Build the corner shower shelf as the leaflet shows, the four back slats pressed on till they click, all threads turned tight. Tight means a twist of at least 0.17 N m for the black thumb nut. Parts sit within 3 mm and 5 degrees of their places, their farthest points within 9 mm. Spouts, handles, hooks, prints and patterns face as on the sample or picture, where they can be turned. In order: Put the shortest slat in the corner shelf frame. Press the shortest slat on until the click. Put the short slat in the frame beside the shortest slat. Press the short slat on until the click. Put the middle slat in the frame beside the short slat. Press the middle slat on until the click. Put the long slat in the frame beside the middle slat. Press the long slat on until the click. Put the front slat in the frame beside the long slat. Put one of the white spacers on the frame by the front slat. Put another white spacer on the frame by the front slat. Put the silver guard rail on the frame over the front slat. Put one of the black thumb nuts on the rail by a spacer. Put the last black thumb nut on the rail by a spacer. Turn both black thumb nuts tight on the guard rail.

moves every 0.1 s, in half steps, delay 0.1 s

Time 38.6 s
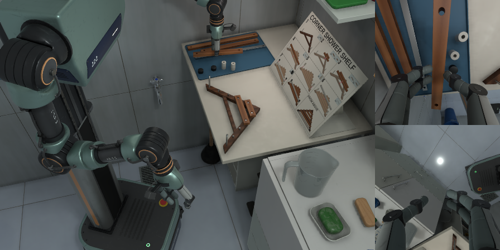C549 R486730383522597488421525556036t500473645i512526647m488526647e401703408 L523748581500600504495504400020t500520645i512483646m488483647e454653596

L505470432498538501500
L507498425500536500500
L511514420500536500500
L510520418500536500500
L510522413500536500500
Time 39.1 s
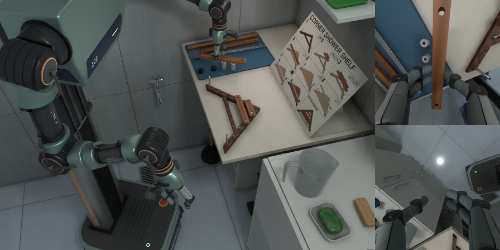C549 R486730383522597488421525556036t500473645i512526647m488526647e402703408 L526747561501600504462504408020t500520645i512483646m488483647e452671586

L510522413500534500500
L508518427500524500500
L504512448500514500500
L500506473500506497500
hold
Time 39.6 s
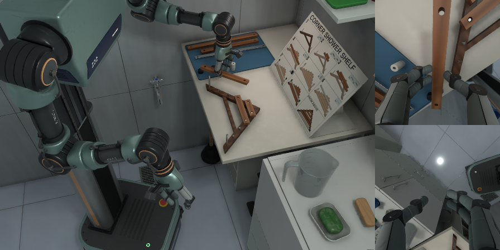C549 R486730382522597489421525556036t500473645i512526647m488526647e401703408 L528752545502600504445504417020t500520645i512483646m488483647e452688569

L497498500500500500500
hold
hold
hold
L497498500
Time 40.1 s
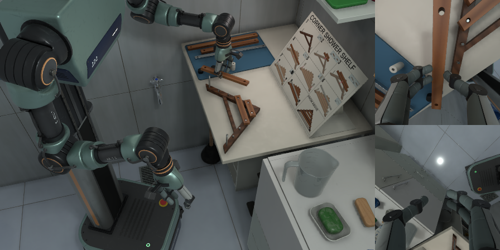C549 R486730382522597489421525556036t500473645i512526647m488526647e401703408 L528752545502600504444504417020t500520645i512483646m488483647e452688569

L497498502
L497500502
hold
hold
hold
B499502495
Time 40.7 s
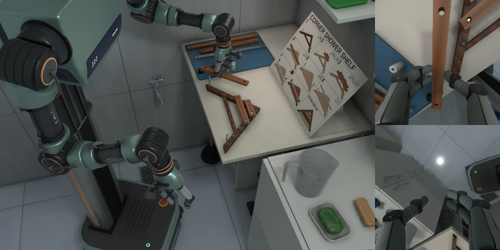C549 R486730383522597489421525556036t500473645i512526647m488526647e401703408 L528752545502600503444504417020t500520645i512483646m488483647e452688569

B497507484
B494513473
B494513473
B497508484
hold
